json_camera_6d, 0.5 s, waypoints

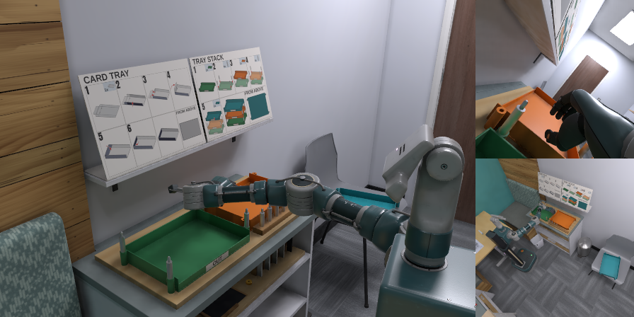R -51 136 1453, 26 56 79, 38 -81 45, 29, tips 15 25 124, 22 68 125, 4 68 126, -13 69 121, -27 71 110. Base. Camera 1566, 0 -93 -36
{"arm": {"position": [-0.051, 0.136, 1.453], "rotation": [-0.888, -0.179, 0.424, 0.378, -0.808, 0.451], "gripper": 0.029, "thumb": [0.015, 0.025, 0.124], "index": [0.022, 0.068, 0.125], "middle": [0.004, 0.068, 0.126], "ring": [-0.013, 0.069, 0.121], "little": [-0.027, 0.071, 0.110]}, "base": [0.000, 0.000, 0.000]}

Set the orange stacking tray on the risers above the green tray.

{"arm": {"position": [-0.053, 0.142, 1.452], "rotation": [-0.888, -0.179, 0.423, 0.378, -0.808, 0.453], "gripper": 0.018, "thumb": [0.015, 0.031, 0.124], "index": [0.021, 0.064, 0.125], "middle": [0.004, 0.062, 0.125], "ring": [-0.013, 0.065, 0.121], "little": [-0.027, 0.066, 0.110]}, "base": [0.000, 0.000, 0.000]}
